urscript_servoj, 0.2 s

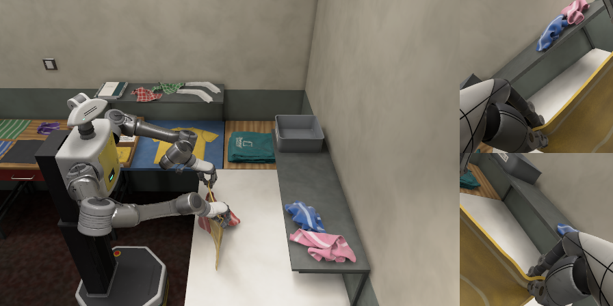R joints 105 83 -119 120 59 -22 50, 655 -291 349, 13 4 -99, 86 50 14, 0, tips 19 54 131, 28 65 138, 3 49 134, -11 49 131. L joints 68 19 -58 117 27 -116 83, 594 -57 351, 14 4 -99, -99 0 -14, 0, tips 18 -45 135, 26 -58 136, 7 -55 137, -11 -52 132. Torso joints 795. Base. Camera 699 -1301 1485, 0 80 -61, 100 1 0
servoj([1.8410, 1.4462, -2.0808, 2.0939, 1.0349, -0.3897, 0.8801]) # right
rq_move(255) # right
set_thumb([0.019, 0.054, 0.131]) # right
set_index([0.028, 0.065, 0.138]) # right
set_middle([0.003, 0.049, 0.134]) # right
set_ring([-0.011, 0.049, 0.131]) # right
servoj([1.1820, 0.3239, -1.0125, 2.0401, 0.4745, -2.0170, 1.4505]) # left
rq_move(255) # left
set_thumb([0.018, -0.045, 0.135]) # left
set_index([0.026, -0.058, 0.136]) # left
set_middle([0.007, -0.055, 0.137]) # left
set_ring([-0.011, -0.052, 0.132]) # left
set_torso([0.795])
set_base([0.000, 0.000, 0.0000])

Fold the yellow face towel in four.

servoj([1.8420, 1.4457, -2.0813, 2.0921, 1.0353, -0.3917, 0.8790]) # right
set_thumb([0.021, 0.074, 0.120]) # right
set_index([0.020, 0.034, 0.126]) # right
set_middle([0.006, 0.042, 0.130]) # right
set_ring([-0.011, 0.051, 0.132]) # right
servoj([1.1802, 0.3260, -1.0111, 2.0421, 0.4764, -2.0154, 1.4478]) # left
set_thumb([0.022, -0.079, 0.118]) # left
set_index([0.021, -0.037, 0.127]) # left
set_middle([0.005, -0.042, 0.130]) # left
